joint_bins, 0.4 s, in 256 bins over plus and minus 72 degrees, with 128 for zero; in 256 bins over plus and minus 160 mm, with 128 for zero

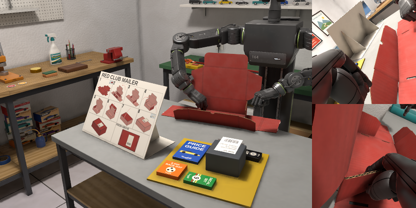R joints 82 59 -111 91 132 -58 -63, 423 -232 24, -34 4 -94, 17 99 -2, 0, tips -1 47 98, 18 39 102, 7 49 106, -9 36 47, -18 36 42. L joints 73 53 -91 112 61 -24 17, 514 73 106, 20 -28 -94, -56 76 -34, 0, tips 18 -37 68, 15 -40 104, 5 -36 63, -8 -34 55, -19 -32 50. Torso joints 738. Base. Camera 1831 448 645, -77 -53 -36, -56 83 -4

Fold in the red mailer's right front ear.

128 128 128 128 128 128 128 0 128 128 128 128 128 128 128 128 128 128 128 128 128 128 128 120 120 128 112 125 135 126 0 128 128 128 128 128 128 128 128 128 128 128 128 128 128 128 128 128 128 128
